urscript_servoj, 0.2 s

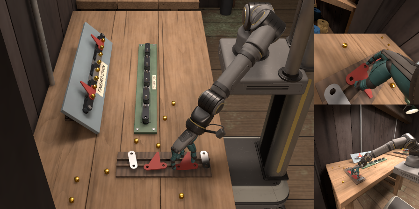R joints -88 63 -40 71 32 22 32, 361 542 25, -7 19 -98, 92 38 1, 35, tips 13 6 104, 13 70 105, 6 37 57. Torso joints 579. Base. Camera 448 1321 984, 0 -74 -67, -100 0 0
servoj([-1.5338, 1.0931, -0.7023, 1.2457, 0.5654, 0.3782, 0.5554])
rq_move(145)
set_thumb([0.013, 0.006, 0.104])
set_index([0.013, 0.070, 0.105])
set_middle([0.006, 0.037, 0.057])
set_torso([0.579])
set_base([0.000, 0.000, 0.0000])

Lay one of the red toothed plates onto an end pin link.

servoj([-1.5354, 1.0776, -0.7072, 1.2478, 0.5591, 0.3936, 0.5488])
rq_move(192)
set_thumb([0.014, 0.021, 0.103])
set_index([0.014, 0.056, 0.104])
set_middle([0.005, 0.037, 0.056])
